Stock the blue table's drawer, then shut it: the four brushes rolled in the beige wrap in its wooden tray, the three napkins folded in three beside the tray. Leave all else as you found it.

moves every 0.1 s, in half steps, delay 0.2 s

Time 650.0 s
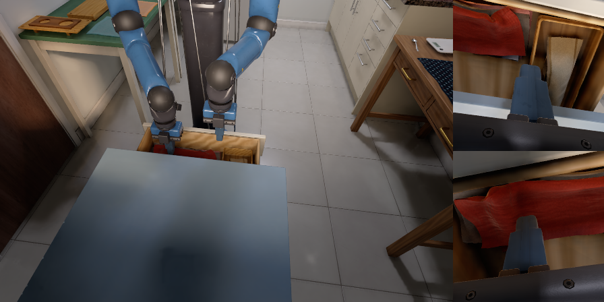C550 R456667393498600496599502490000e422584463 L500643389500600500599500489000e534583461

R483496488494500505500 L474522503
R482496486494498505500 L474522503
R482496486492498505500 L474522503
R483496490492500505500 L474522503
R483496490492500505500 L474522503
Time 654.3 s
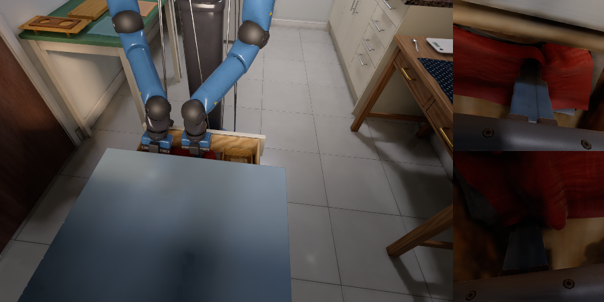C550 R444676382485596475599512490000e423584462 L481676391500600500599500490000e526583447

L500504500
hold
R498504500
R492504501
R488504501
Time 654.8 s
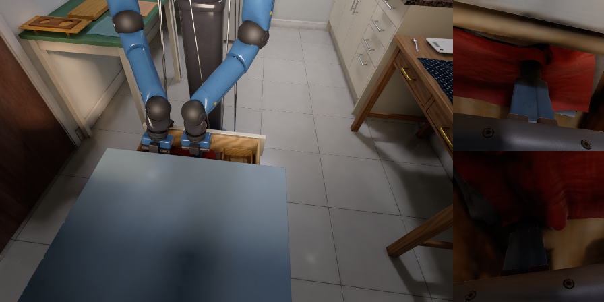C550 R444676382485596475599512490000e423584462 L481676391500600500599500490000e526583447

R486504504
R486504504
R484504504
R484504504
R486504504
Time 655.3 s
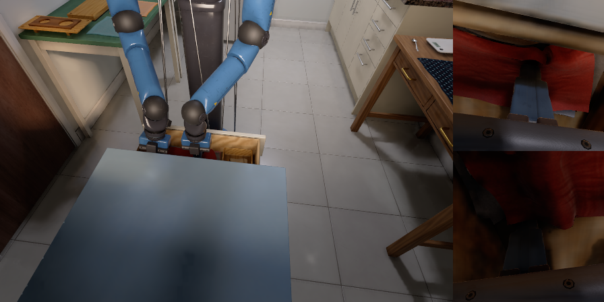C550 R442676382486596475599512490000e422584463 L481676391500600500599500490000e526583447

R486504502
R484504502
R484506502
R484506502500498498500
R488506501
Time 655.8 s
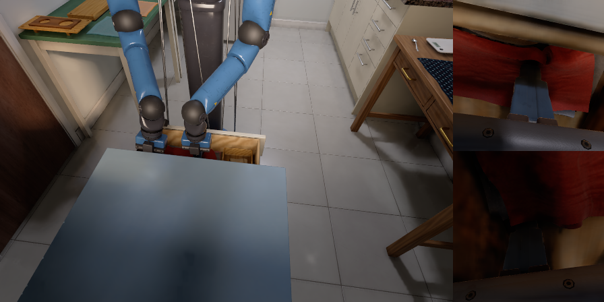C550 R438675383485596475599513489000e422584464 L481676391500600500599500490000e526583447

hold
hold
R499490506 L500486500
R501472512500498496500 L500470500
R506460513 L500462500
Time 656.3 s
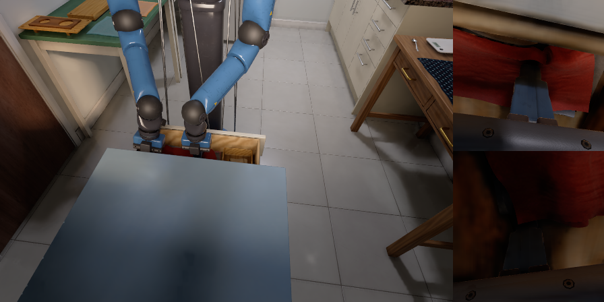C550 R437675383484596476599513489000e421584466 L481676391500600500599500490000e526584448

R508458515 L504458502
R508458519501500494500 L512456501
R508458521505500489500 L518458500
R508460521507500489500 L520458500
R508460521507500489500 L520456498
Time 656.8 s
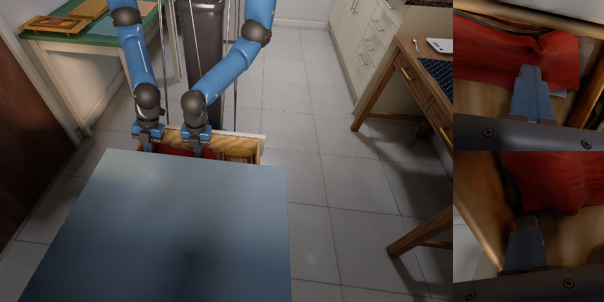C550 R438664388489597476599509490000e418583474 L483665391500600500599500490000e530584452

R506458519507500487500 L522458500
R502460518507500489500 L526458497500502500500
R497462512504496496500 L530460497496504498500
R491464507500494500500 L532464495492508499500
R489466505498492502500 L533466492490510499500
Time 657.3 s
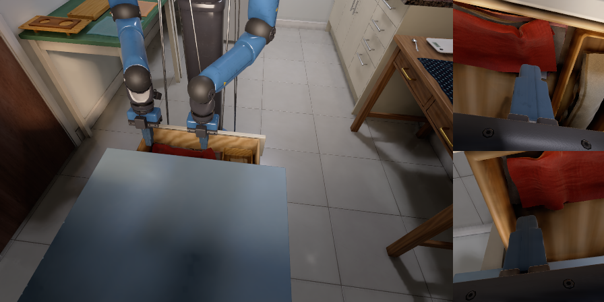C550 R440653393499598482600499491000e417582479 L489653390500600500599500489000e533583457

R486466502498492502500 L535466492488508499500
R484466500498492502500 L535466492488508499500
R484468502498490502500 L535466492490510499500
R484468502500490502500 L535468492490510499500
R484466500498492502500 L535468492488508499500
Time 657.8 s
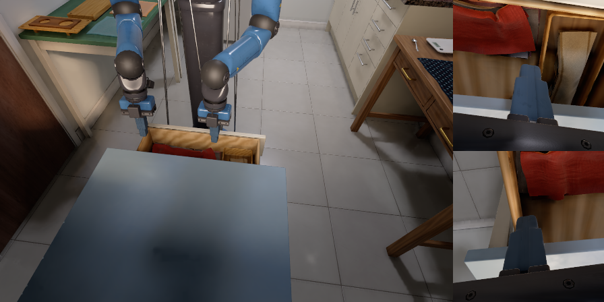C550 R436643394499598480600501499000e417581483 L499643388499599489598499481000e537582466

R484466500498492502500 L535466492488508499500
R484468502498492502500 L534468494490508499500
R490480503 L520480496
L506494497498502500500
L500500498
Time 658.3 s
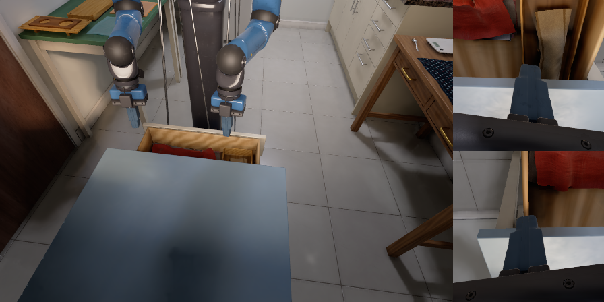C550 R432634394499598479600502507000e418581485 L508634386498598480596496473000e537581473

hold
hold
hold
R500500500 L496502517502514498500
L493502531506528495500
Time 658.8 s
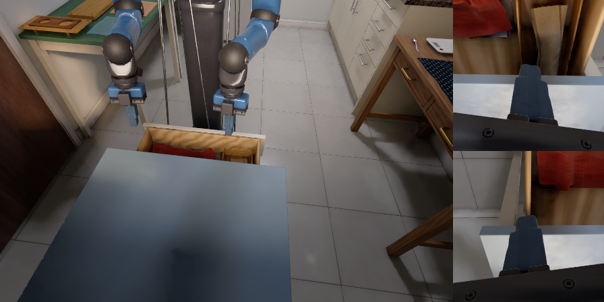C550 R432634394499598479600502507000e418581485 L508634386498598480596496473000e537581473

L492502535506534495500
L492504535506534495500
L492504535506534495500
L494504537506534495500
L494504537506532495500
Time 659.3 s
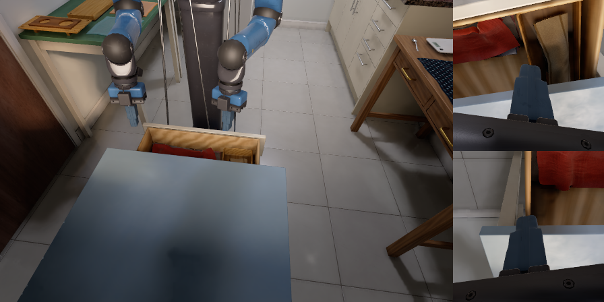C550 R432634394499598479600502507000e418581485 L506635394497599484585494448000e541579477

L492502535506532495500
L492502535505534493500
L492504535505534493500
L492504535506534495500
L494506533506532495500
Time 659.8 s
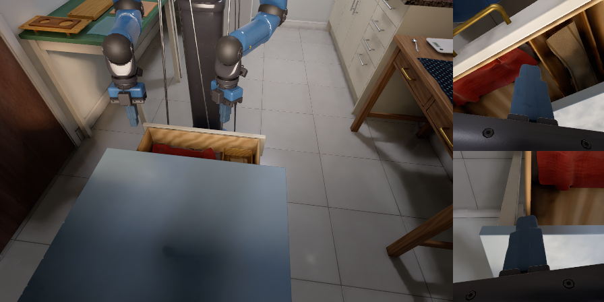C550 R432634394499598479600502507000e418581485 L504636404499599490564493423000e546578479

L492512533504532498500
L489516531504532500500
L489518529504532500500
L489518529504532498500
L489520529504530498500
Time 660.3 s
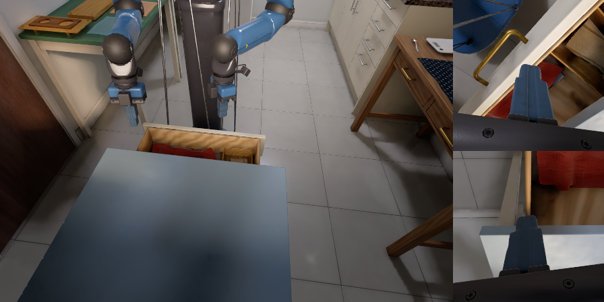C550 R432634394499598479600502507000e418581485 L502639413499600494536495407000e552576479

L489520529504530500500
L489520529504532500500
L491520529504532500500
L491522527504532500500
L490526523504528498500
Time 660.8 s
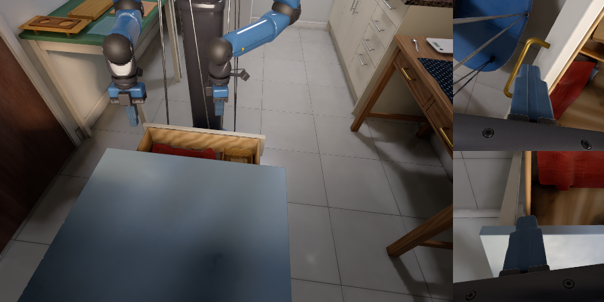C550 R432634394499598479600502507000e418581485 L499645421500600498507498400000e557575477

L494536517502518498500
L495546509
L496552502
L496554500
L496554502
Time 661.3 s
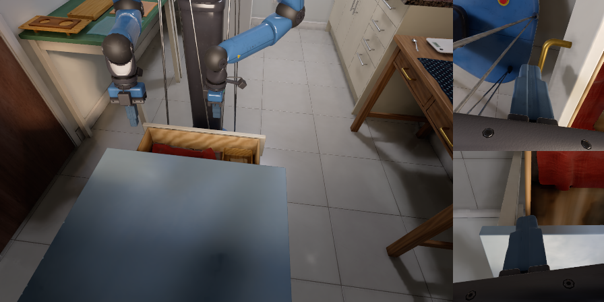C550 R432634394499598479600502507000e418581485 L497656426501600500489500401000e557576473

L496554502
L498554500
L498552500
L498532500
hold
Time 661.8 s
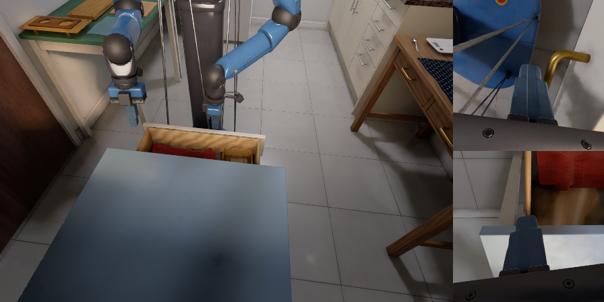C550 R432634394499598479600502507000e418581485 L496670426501600500490500401000e553578469

hold
hold
L501498488498500502500
L499498476496500502500
L497500472492500501500
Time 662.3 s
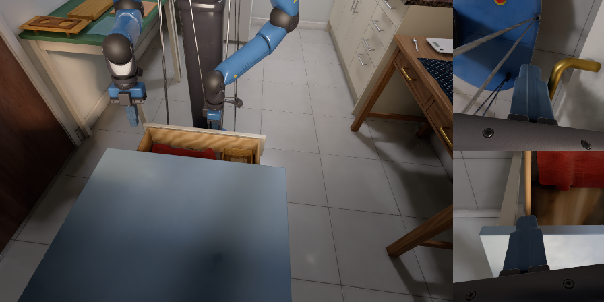C550 R432634394499598479600502507000e418581485 L496673425500600499490499401000e553579470

L497500472490500501500
L496502468486500502500
L496502466486500502500
L496502466488500501500
L496502464488500501500
